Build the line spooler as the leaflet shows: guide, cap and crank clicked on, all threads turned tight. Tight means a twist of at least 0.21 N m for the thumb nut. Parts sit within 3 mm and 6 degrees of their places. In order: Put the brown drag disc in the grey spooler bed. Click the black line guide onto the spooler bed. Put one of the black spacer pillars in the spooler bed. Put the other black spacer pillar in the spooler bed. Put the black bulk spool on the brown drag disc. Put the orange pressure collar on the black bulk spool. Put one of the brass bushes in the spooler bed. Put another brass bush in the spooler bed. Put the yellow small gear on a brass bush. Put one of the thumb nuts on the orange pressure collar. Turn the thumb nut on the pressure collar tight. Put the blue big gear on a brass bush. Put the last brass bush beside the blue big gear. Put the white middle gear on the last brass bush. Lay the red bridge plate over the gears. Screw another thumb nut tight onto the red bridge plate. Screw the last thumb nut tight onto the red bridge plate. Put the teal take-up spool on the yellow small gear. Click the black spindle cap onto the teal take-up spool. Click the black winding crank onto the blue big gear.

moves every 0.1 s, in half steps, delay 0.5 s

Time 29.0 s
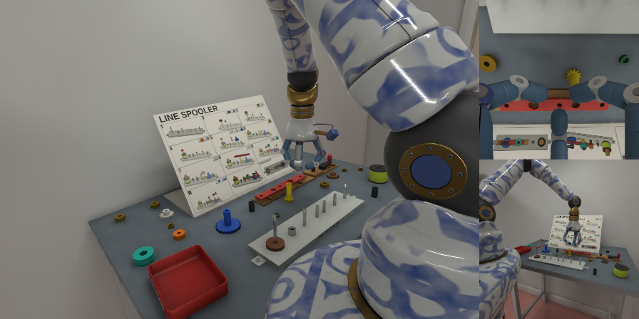C520 R538573421498600499402498482025t500479632i517510633m483510632e518461357

R542520588
R531528568
R519530543
R507520520
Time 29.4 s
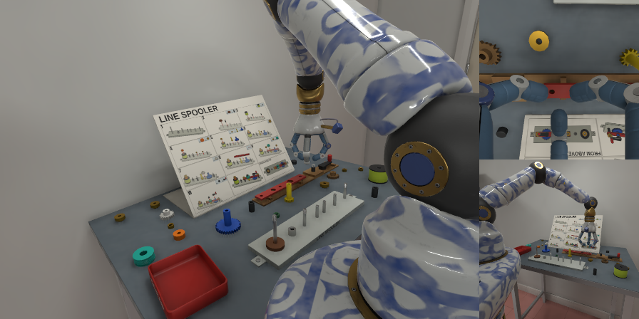C520 R548576442499600499402499482025t500479633i518510633m482510632e523474372

hold
hold
hold
hold
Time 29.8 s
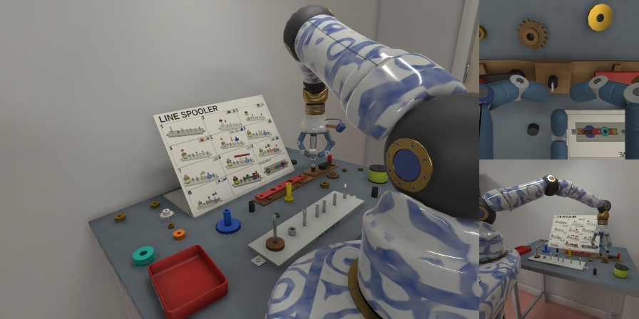C520 R556581458500600499402499482025t500479633i518510633m482510632e533490384

R496510502500502500500
R495524504
R496536502501502498500
R500538500501502498500t500501500i499500500
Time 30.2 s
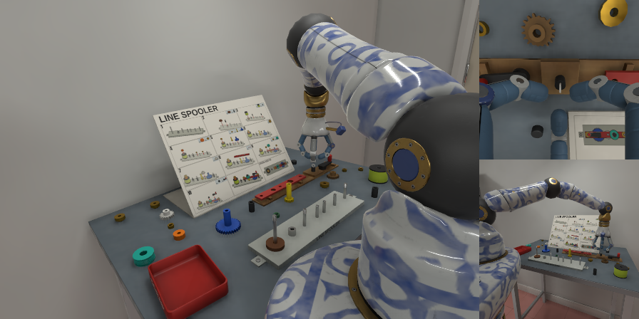C520 R557583459499600500402499482025t500479633i518510633m482510632e534493386

R500532500m501499500
R499524502t500501500
R500514500
hold
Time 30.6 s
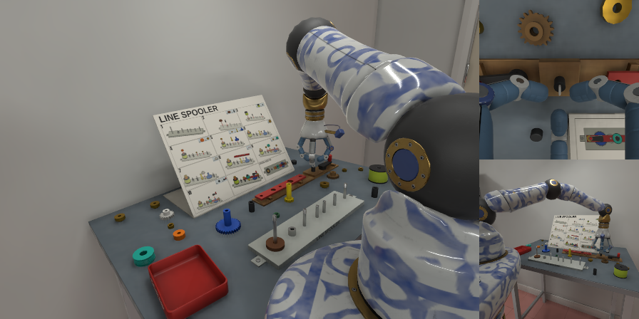C520 R556586460499600500401500483025t500479633i518510633m482510632e534495386

hold
hold
Ri499499500
R500502500t500502499i496497498m503498499
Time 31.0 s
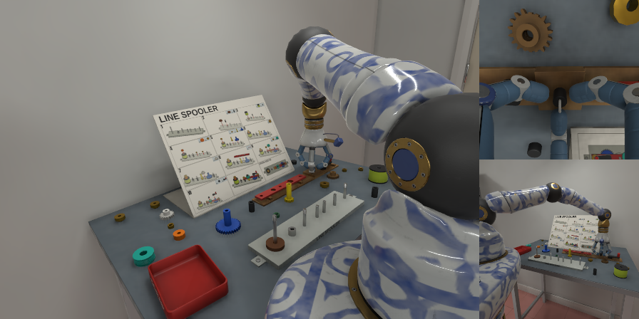C520 R556592460500600500401500484024t500480633i517510633m483510632e534498387

Rt500502500i498498500m502499500
Rt500505500i496497500m504498500
Ri496498501m504498501
Rt500504500i496498500
Rt500504500i495498500m504498500
Rt500499500i500500499m505497500
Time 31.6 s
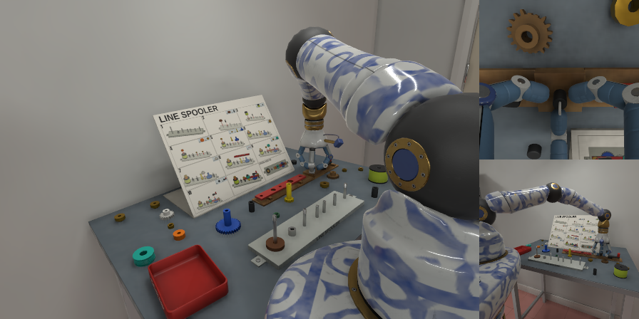C520 R556593460500600500401500484022t500481632i516509633m483509632e534499387

Rt500501499i497498498m503498498
Rt500505496i492495493m507496494
R500500500t500507496i490494493m508496493
hold
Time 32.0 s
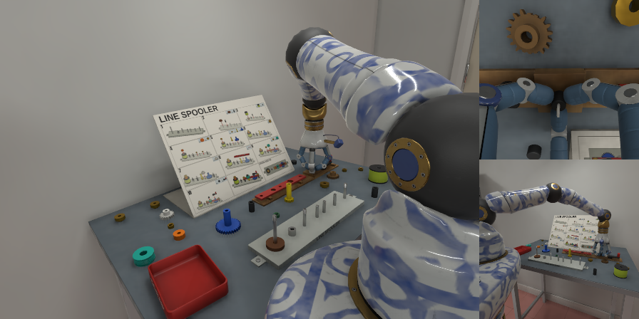C520 R556593460500600500401500484012t500485632i512507633m488507633e534499387

Ri491495494
hold
hold
R500476500
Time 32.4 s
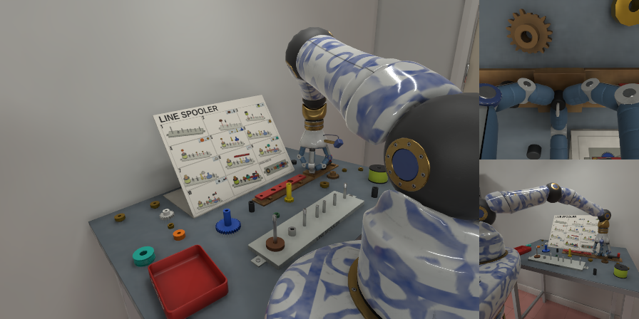C520 R556593460500600500401500484010t500486632i511506633m489506633e534499387

R498452495e489474491
R490440474
R478442449m507496495
R468458422t500506496
R464478406i489494492m509495493
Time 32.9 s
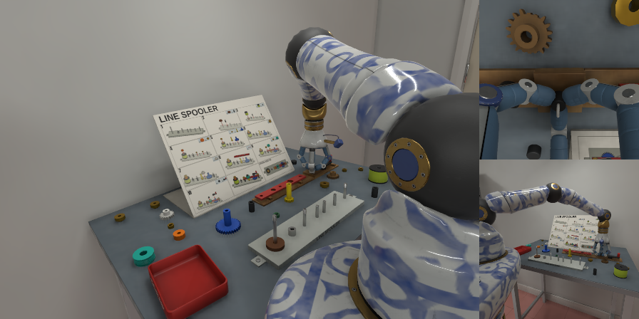C520 R556593460500600500401500484009t500487632i511506632m490506632e534499387

R460490399t500508495i488493491m510494492
R460494397m511494492e461436439
R460494397e465444436
R459496398e472446436
